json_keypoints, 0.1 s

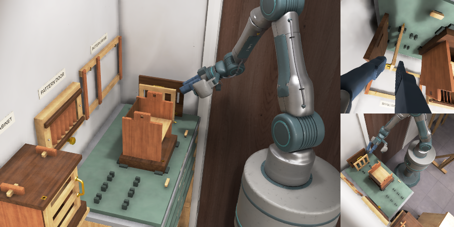R 578 -133 203, 72 33 -61, -42 91 1, 28. Base. Camera -259 1067 967, 51 -68 -52, -78 -62 5
{"arm": {"points": [491.8, -172.8, 275.7, 588.2, -154.6, 202.5, 568.2, -110.9, 202.8]}, "base": [0.0, 0.0, 0.000]}

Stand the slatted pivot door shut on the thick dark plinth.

{"arm": {"points": [491.5, -173.4, 254.3, 587.9, -155.1, 181.1, 567.9, -111.5, 181.5]}, "base": [0.0, 0.1, 0.000]}
